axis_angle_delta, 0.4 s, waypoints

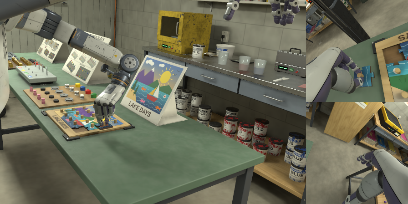R 607 -13 469, 0 0 -100, 100 0 0, 96, tips 15 -12 123, 21 106 124, 4 106 125, -13 107 122, -28 104 102. L 366 448 64, 1 -1 -100, 77 64 0, 1, tips 15 -36 124, 16 -58 125, 7 -45 63, -10 -42 57, -22 -42 51. Camera 247 -568 478, 27 91 -31, 96 -26 7

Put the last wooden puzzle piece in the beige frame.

right position: 0.0 0.0 0.0
left position: -3.0 2.2 0.0; rotation: 0.01 0.01 -1.00 33.3; gripper: 0.0; thumb: 0.1 -1.1 -0.3; index: 0.2 1.0 -0.3; middle: 0.0 0.1 0.0; ring: -0.1 -0.1 -0.1; little: 0.0 0.0 0.0
